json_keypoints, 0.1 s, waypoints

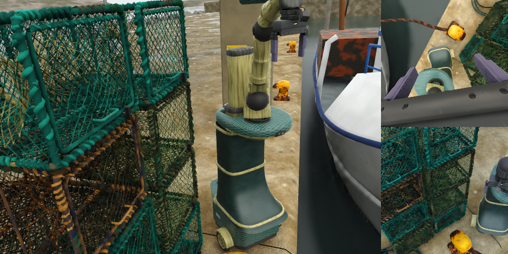R 442 -164 1274, 0 0 -100, 0 -100 0, 110. Camera 1242 -910 1478, -84 37 -40, 43 90 -8
{"arm": {"points": [441.6, -163.7, 1394.5, 441.5, -98.7, 1274.5, 441.6, -228.7, 1274.5]}}

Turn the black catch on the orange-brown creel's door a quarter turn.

{"arm": {"points": [441.6, -163.7, 1394.5, 441.6, -118.7, 1274.5, 441.6, -208.7, 1274.5]}}
